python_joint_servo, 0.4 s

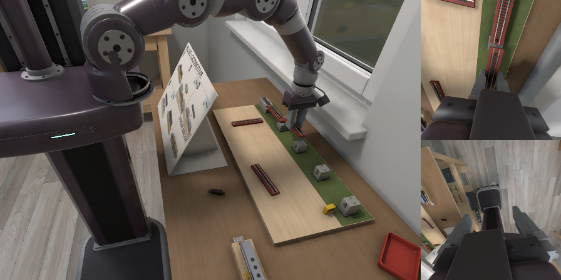R joints -23 2 7 116 0 55 23, 343 -67 384, 0 0 -100, 0 -100 0, 94. L joints 101 68 12 57 4 43 77, -26 701 80, 5 0 -100, 0 100 0, 25. Torso joints 802. Base. Camera 575 257 576, -75 19 -64, 24 97 1
right.servo_j([-0.400, 0.037, 0.125, 2.022, 0.001, 0.958, 0.400])
right.gripper.move(0.094)
left.servo_j([1.758, 1.178, 0.216, 1.000, 0.069, 0.751, 1.338])
left.gripper.move(0.025)
torso.move(0.802)
base.move(0.000, 0.000, 0.000)

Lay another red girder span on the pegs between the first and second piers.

right.servo_j([-0.401, 0.037, 0.125, 2.021, 0.001, 0.958, 0.401])
left.servo_j([1.758, 1.176, 0.222, 1.005, 0.067, 0.734, 1.344])
left.gripper.move(0.015)
